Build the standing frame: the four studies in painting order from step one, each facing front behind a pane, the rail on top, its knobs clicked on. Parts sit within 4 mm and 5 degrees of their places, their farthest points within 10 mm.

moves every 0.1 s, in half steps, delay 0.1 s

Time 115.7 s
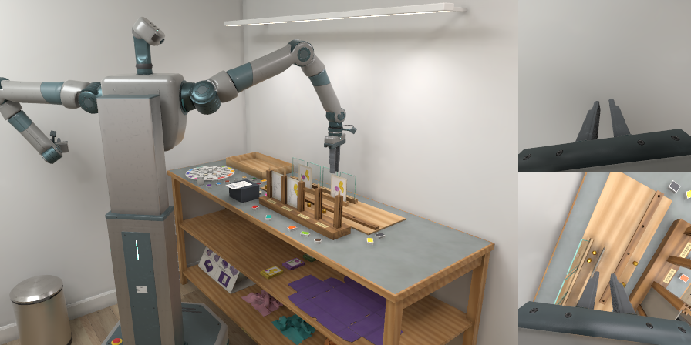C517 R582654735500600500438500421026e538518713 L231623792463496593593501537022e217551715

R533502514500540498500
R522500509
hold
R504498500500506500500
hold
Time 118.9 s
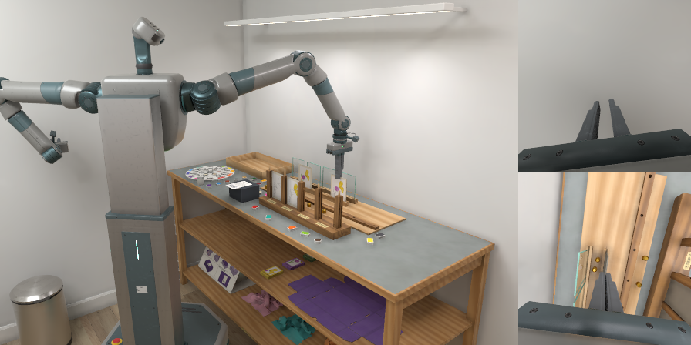C517 R587663737500600500420500440002e540528717 L231623792463496593593501537022e217551715

R500466498
R498456498
R496440498
R496416496
R489398483
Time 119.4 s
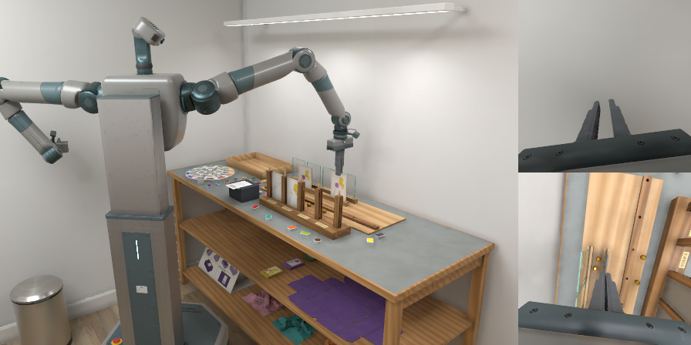C517 R587658737500600500420500440002e539523716 L231623792463496593593501537022e217551715

R476388463
R457394436
R442408411500500502500
R433422397502500502500
R427430389502502504500
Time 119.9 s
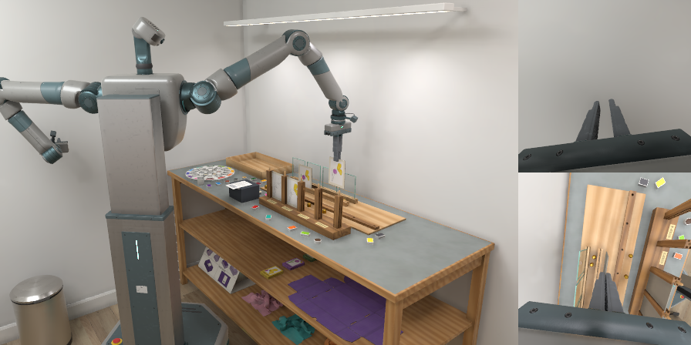C517 R582638730500600501420501440002e532505710 L231623792463496593593501537022e217551715

R425434389502502504500
R425434389502502504500
R425434389502502504500
R425434389502502504500
R423442390502502504500
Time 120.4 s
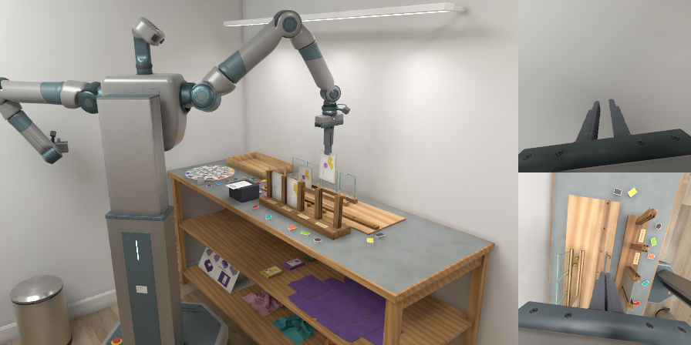C517 R568625709499600503420501440002e523488693 L231623792463496593593501537022e217551715

R417454394502500504500
R418474410
R429492431
R450510456500500502500
R473522477
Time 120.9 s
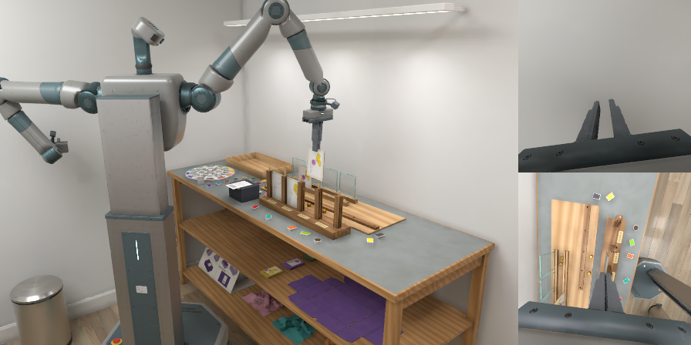C517 R553617690497600505419501441002e512477678 L230623792463496593593501537022e217551715

R488526489
hold
hold
R500502498
hold
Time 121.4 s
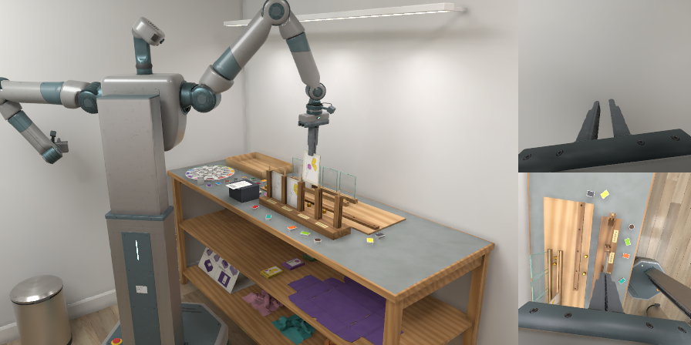C517 R549621687496600505419500441002e513478677 L231623792463496593593501537022e217551715

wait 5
R502500498
hold
hold
hold
hold
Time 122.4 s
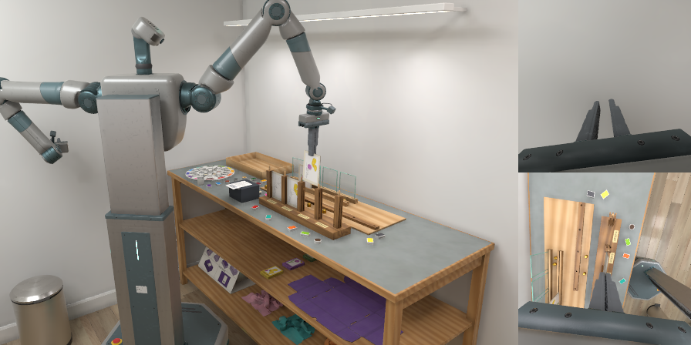C517 R550621687496600505419500441002e513478677 L231623792463496593593501537022e217551715

R500504500500504500500
R500506502500506500500
R498510502
R500510502
R500510498
R502508496
